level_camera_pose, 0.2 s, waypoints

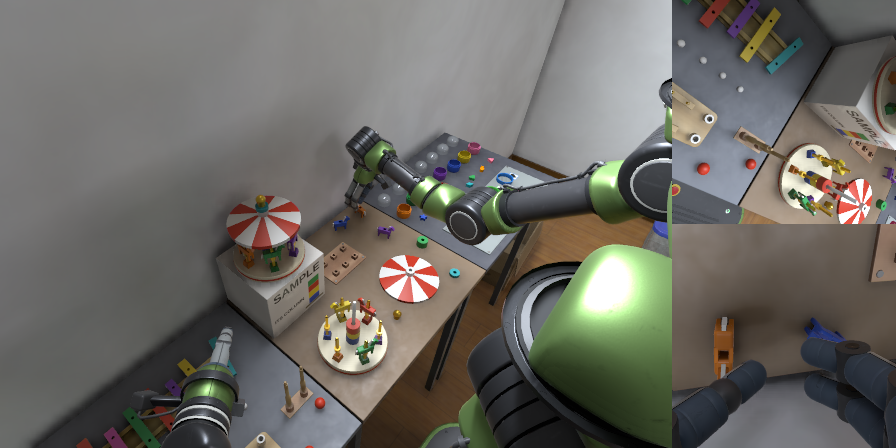R 63 849 969, -23 97 -6, -59 -19 -78, 20, tips 0 -19 145, 12 18 146, -12 19 146. L -175 597 276, -20 81 55, 16 -52 84, 126, tips 0 75 145, 12 -74 147, -12 -74 147. Base. Camera 934, 0 70 72, 100 0 0
R516712492477597494441481422020t500500500i500500500m500500500 L456649319480581555516448584126t500500500i500500500m500500500 B500500500

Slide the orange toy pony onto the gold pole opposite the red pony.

R519716501475597501427482434020t500501500
